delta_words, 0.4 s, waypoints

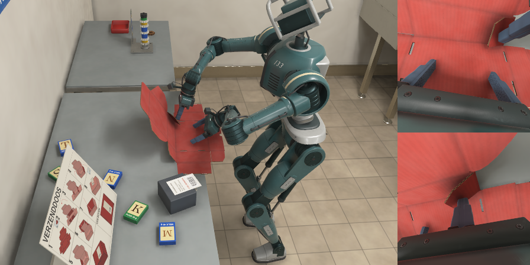R -48 1135 1582, -30 93 -19, -7 18 98, 0. L 32 1167 1502, -78 62 7, 9 0 100, 110. Base. Camera 1985, 3 61 79, 100 -4 0

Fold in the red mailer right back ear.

R left 15 down 14 near 24 tipaway 0 open 1 L right 1 down 8 near 2 tipright 2 B500500500
